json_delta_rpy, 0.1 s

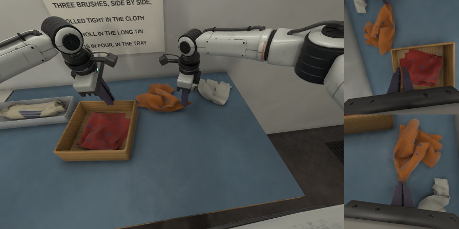R 589 -146 56, 6 0 -100, 90 -43 5, 3. L 584 141 122, 21 -7 -98, -97 11 -22, 8. Base. Head -10 50. Camera 145 -14 520, 63 -11 -76, -18 -98 0

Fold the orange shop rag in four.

{"right": {"position": {"x": -4.2, "y": -1.9, "z": 13.6}, "rotation": {"roll": -0.2, "pitch": -1.0, "yaw": -0.5}, "grip": 0.03}, "left": {"position": {"x": -4.9, "y": -1.2, "z": 6.8}, "rotation": {"roll": -0.9, "pitch": 0.1, "yaw": 0.5}, "grip": 0.09}}
